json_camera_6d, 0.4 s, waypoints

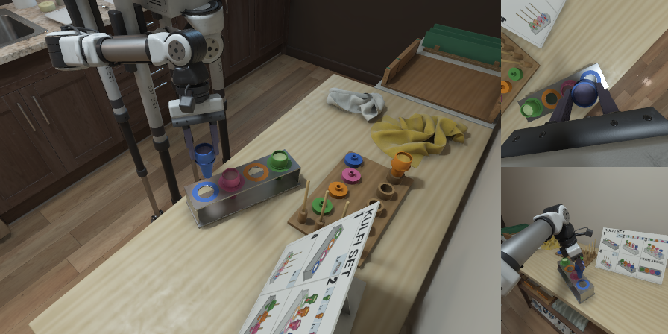R -106 -36 735, 10 89 45, -97 19 -17, 43. Base. Camera 1553, -2 -70 -71
{"arm": {"position": [-0.106, -0.036, 0.735], "rotation": [0.232, 0.415, -0.880, -0.968, 0.187, -0.168], "gripper": 0.043}, "base": [0.000, 0.000, 0.000]}

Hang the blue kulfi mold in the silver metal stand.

{"arm": {"position": [-0.118, -0.033, 0.738], "rotation": [0.227, 0.418, -0.880, -0.970, 0.181, -0.165], "gripper": 0.033}, "base": [0.000, 0.000, 0.000]}
